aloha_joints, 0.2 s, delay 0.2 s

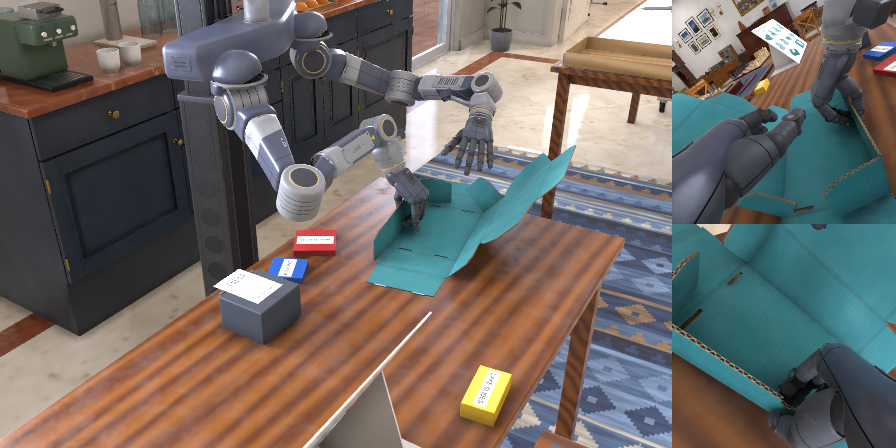R joints 36 68 -91 108 44 -89 75, 443 -91 786, -20 2 -98, 98 -7 -20, 0, tips 16 36 123, 21 49 124, 4 50 124, -12 49 121, -27 87 110. L joints 32 68 -65 63 110 -77 -56, 547 66 867, -12 -33 -94, -17 94 -31, 30, tips 68 -87 87, 32 -132 108, 5 -133 119, -22 -141 102, -47 -115 93. Torso joints 461. Base. Camera 820 -1570 1596, -31 82 -48, 94 34 -3
[0.565, 1.179, -1.140, 1.103, 1.912, -1.342, -0.985, 0.31, 0.068, -0.087, 0.087, 0.032, -0.132, 0.108, 0.005, -0.133, 0.119, -0.022, -0.141, 0.102, -0.047, -0.115, 0.093, 0.626, 1.191, -1.587, 1.891, 0.775, -1.556, 1.305, 0.00, 0.016, 0.036, 0.123, 0.021, 0.049, 0.124, 0.004, 0.050, 0.124, -0.012, 0.049, 0.121, -0.027, 0.087, 0.110, 0.461, 0.000, 0.000, 0.000]

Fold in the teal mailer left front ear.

[0.416, 1.160, -1.104, 0.951, 1.942, -1.329, -0.997, 0.15, 0.068, -0.087, 0.087, 0.031, -0.119, 0.115, 0.005, -0.112, 0.128, -0.022, -0.143, 0.100, -0.048, -0.120, 0.088, 0.629, 1.183, -1.599, 1.885, 0.768, -1.549, 1.306, 0.00, 0.019, 0.063, 0.111, 0.019, 0.034, 0.117, 0.004, 0.048, 0.123, -0.011, 0.046, 0.120, -0.027, 0.089, 0.110, 0.460, 0.000, 0.000, 0.000]
